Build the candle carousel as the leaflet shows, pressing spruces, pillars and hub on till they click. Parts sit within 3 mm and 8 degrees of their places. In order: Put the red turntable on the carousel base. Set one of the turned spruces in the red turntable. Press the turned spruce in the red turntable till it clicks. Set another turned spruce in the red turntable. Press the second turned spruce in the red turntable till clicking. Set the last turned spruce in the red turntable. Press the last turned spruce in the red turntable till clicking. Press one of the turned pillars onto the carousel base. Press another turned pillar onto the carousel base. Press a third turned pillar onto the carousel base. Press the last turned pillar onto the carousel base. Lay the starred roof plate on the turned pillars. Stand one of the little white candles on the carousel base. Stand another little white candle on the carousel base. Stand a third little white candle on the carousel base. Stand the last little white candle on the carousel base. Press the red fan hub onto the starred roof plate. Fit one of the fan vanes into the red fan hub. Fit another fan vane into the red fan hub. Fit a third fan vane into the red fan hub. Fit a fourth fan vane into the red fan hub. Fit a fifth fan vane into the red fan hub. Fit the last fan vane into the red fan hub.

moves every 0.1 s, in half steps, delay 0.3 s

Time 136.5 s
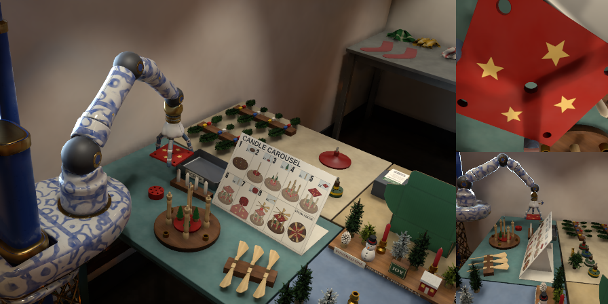C531 R468770684500600499584500446138t500429648i571540647m431539647e436657628

B465477499
B473482500
B481487501
B489493500
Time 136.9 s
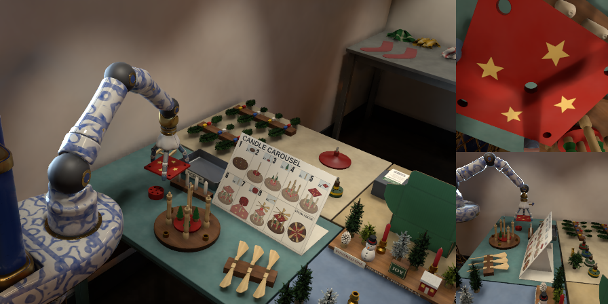C531 R466770661500600499584500446138t500429648i571540647m431539647e434657605

hold
Rt500507501i482495505m519494505
hold
hold
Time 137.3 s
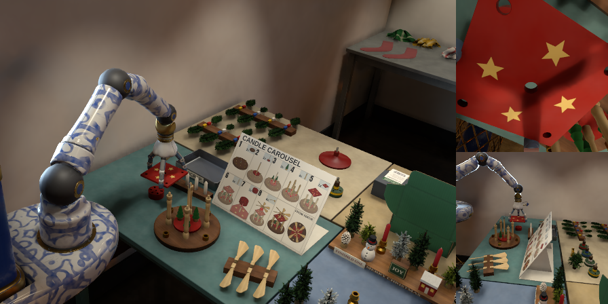C531 R465770649500600500584500446138t500429648i571540647m431539647e433657594

R500490497
R504480495
R509464486500502500500
R515452474500506500500
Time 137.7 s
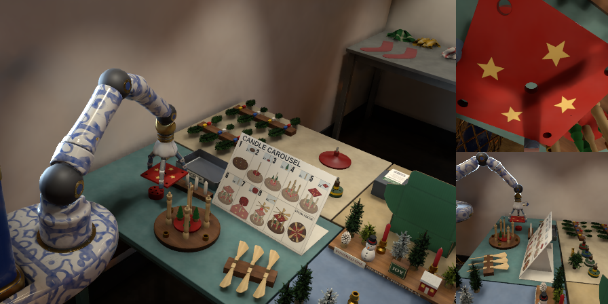C531 R465770650500600499584500446138t500429648i571540647m431539647e433657594

R525442457500508500500
R534436442500510500500
R542434432498512501500
R545436427498512501500
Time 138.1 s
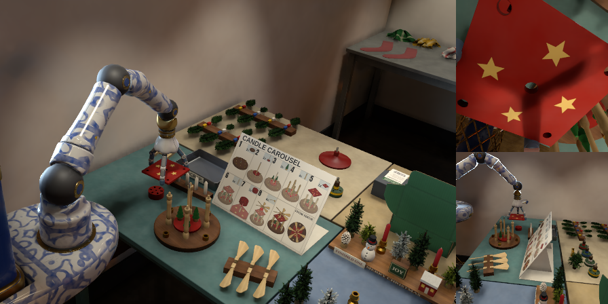C531 R467763647500600499583500445138t500429648i571540647m431539647e433652590

R547442423500512500500
R546448421498512501500
R548454420498514501500
R548464424498512501500
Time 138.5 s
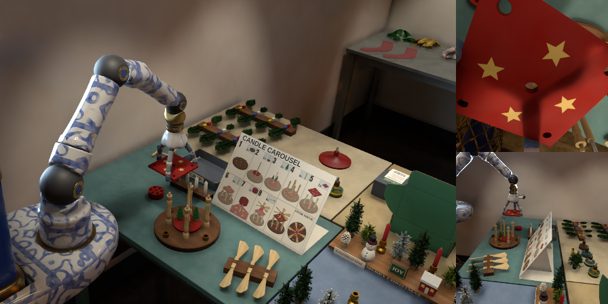C531 R476749633500600500578500438138t500429648i571540647m431539647e434640579

R541478435499508498500
R532494449499504498500
R521512467
R513524480498502501500
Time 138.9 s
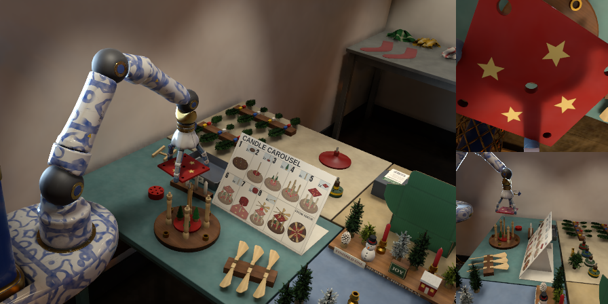C531 R486739615499600500572501431138t500429648i571540647m431539647e436632568

R504524492
R500520497
R500510500
hold
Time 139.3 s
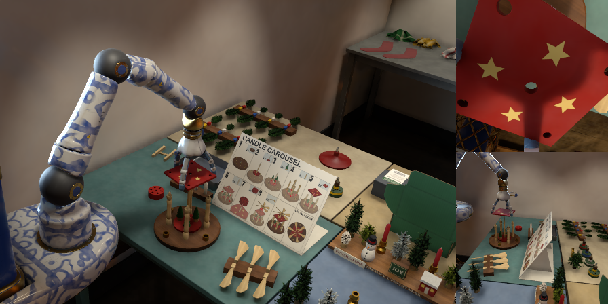C531 R491741607499600500570500429138t500429648i571540647m431539647e438632566

Rt500505501i481495505m520494505
hold
R500502500
R498508501502500499500i482496505
R497514502
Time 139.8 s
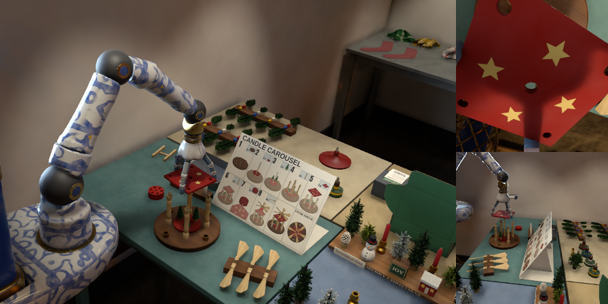C531 R491743607499600499570500429138t500429648i571540647m431539647e439633567

R498518501502500499500
R500520500
R500522500
R500522500
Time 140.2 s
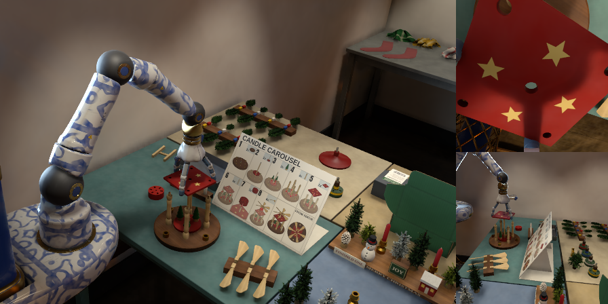C531 R491746607500600500570500429138t500429648i571540647m431539647e440633567

R500518500
R500516500
R500516500
R500516500
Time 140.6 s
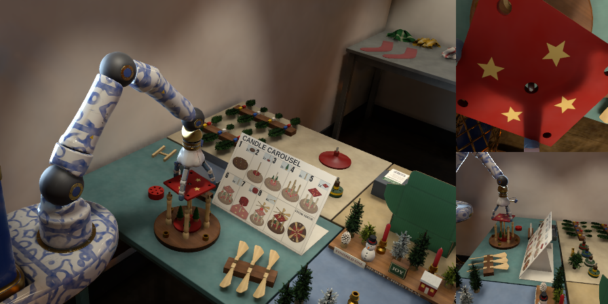C531 R491751607500600500570500429138t500429648i571541647m431539647e441635569

R500518500m520495505
R500518500
R500510500
hold
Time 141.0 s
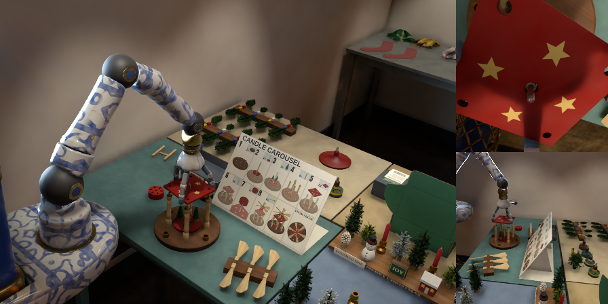C531 R491755607500600500570500429138t500429648i571541647m431539647e442637571

hold
R500504500
R500508500
R500510500500502500500
R499508498
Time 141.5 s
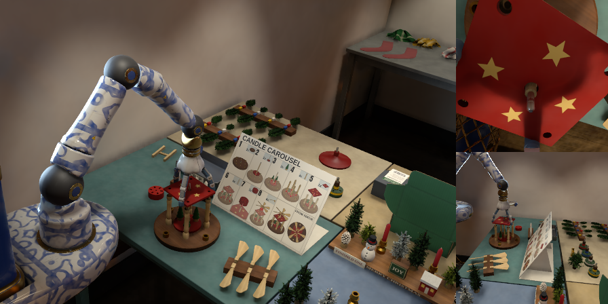C531 R491757607500600500570500429139t500429648i571541647m431540647e443638572

R499508498
R500510500
R500512500
R500510500i481496505
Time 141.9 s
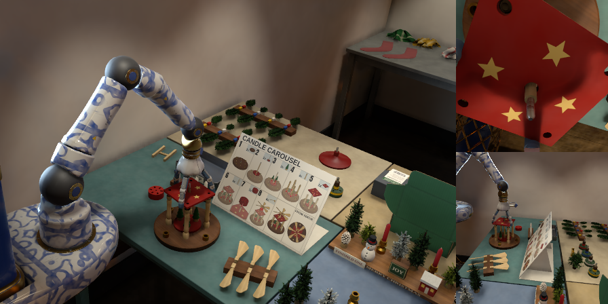C531 R491759607500600500570500428139t500429648i571541647m431540647e444639572

R500508500
R500506500m521494505
R500504500t500504501
hold
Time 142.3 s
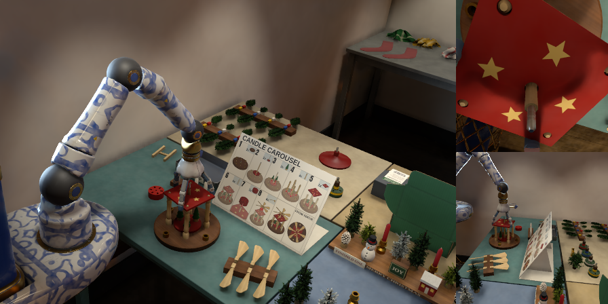C531 R491761607500600500570500428139t500429648i571541647m431540647e445640573

hold
Rt500502500i491498503m510497503
Rt500501500i500500501m500500501
Rt500499500i501501500m499501500
Rt500498500i501501499m499501499
Rt500497501i501501499m499501499
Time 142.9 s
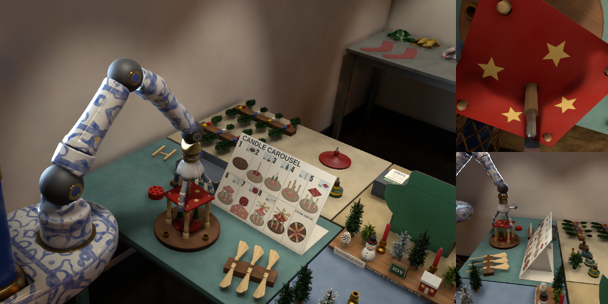C531 R491762607500600500570500428142t500429648i573542646m429541647e445640574

Rt500497501i501501499m498501499
Rt500488496i506504495m493504495
Rt500488495
Rt500490495i503502497m496502497
Ri500500501
Ri499499501
